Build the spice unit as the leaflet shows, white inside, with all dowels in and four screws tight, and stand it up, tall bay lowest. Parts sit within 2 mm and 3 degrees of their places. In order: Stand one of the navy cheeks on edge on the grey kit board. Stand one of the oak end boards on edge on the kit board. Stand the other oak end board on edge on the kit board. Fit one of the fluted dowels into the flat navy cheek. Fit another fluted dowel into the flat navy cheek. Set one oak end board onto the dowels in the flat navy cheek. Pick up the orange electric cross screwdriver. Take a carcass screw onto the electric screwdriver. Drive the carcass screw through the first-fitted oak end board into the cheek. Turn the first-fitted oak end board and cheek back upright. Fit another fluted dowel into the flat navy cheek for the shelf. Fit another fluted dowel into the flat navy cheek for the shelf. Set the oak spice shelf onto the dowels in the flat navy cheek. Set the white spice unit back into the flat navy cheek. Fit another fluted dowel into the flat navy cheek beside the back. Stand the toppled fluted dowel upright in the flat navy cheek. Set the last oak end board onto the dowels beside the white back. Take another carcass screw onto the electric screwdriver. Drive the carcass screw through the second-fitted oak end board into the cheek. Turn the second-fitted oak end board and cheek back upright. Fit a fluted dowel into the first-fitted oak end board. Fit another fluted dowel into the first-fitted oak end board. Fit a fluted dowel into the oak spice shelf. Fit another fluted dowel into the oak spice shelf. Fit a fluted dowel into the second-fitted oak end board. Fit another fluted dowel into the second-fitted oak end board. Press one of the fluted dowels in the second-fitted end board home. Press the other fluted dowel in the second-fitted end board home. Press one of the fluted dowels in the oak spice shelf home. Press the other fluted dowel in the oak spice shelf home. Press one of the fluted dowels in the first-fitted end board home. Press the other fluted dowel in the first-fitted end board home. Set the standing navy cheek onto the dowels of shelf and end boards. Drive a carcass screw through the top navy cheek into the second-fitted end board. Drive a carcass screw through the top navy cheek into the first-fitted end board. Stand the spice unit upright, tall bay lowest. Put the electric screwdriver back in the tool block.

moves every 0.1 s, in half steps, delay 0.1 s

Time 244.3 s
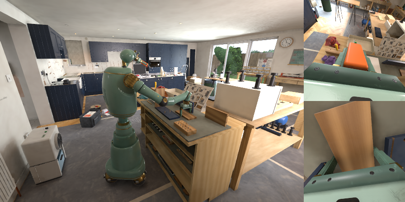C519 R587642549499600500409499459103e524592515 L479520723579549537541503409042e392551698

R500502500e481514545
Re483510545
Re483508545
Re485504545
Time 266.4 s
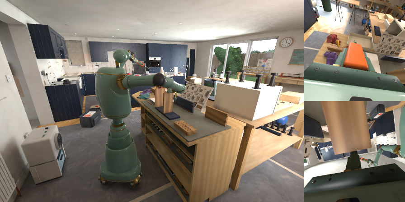C519 R541580559465533588407501462000e513536464 L465519716579549537541502409042e379551691

hold
hold
hold
hold
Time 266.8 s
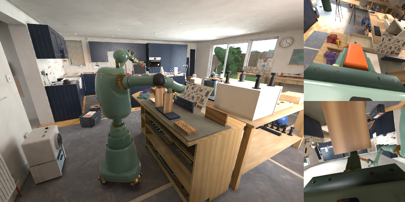C519 R541580559465533588407501462000e513536464 L465519716579549537541502409042e379551691

hold
hold
hold
hold
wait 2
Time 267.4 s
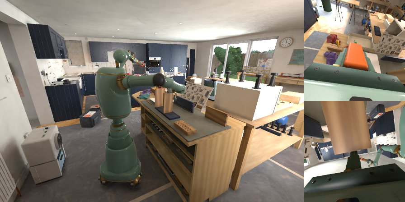C519 R541580559465533588407501462000e513536464 L465519716579549537541502409042e379551691

hold
hold
hold
hold
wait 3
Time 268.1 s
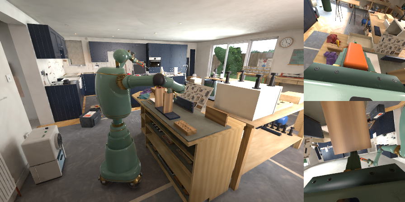C519 R541580559465533588407501462000e513536464 L465519716579549537541502409042e379551691

hold
hold
hold
hold
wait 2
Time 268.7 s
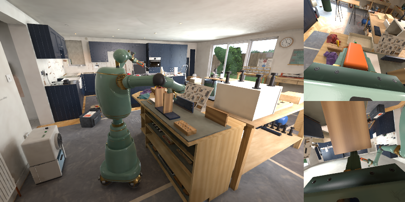C519 R541580559465533588407501462000e513536464 L465519716579549537541502409042e379551691

hold
hold
hold
hold
hold
